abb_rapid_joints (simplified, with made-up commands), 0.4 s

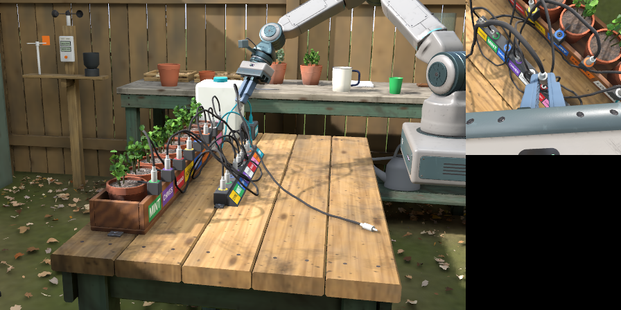R joints 54 49 52 94 -6 38 -66, 652 -85 226, 34 45 -83, 79 -61 0, 12. Torso joints 600. Base. Camera 325 1576 487, 20 -95 -25, -98 -21 1
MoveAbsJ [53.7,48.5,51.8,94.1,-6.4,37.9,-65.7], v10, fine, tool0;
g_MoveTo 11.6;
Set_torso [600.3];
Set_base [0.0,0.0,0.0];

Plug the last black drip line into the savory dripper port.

MoveAbsJ [43.9,54.2,48.7,91.9,-3.2,19.7,-57.2], v300, fine, tool0;
g_MoveTo 0.0;
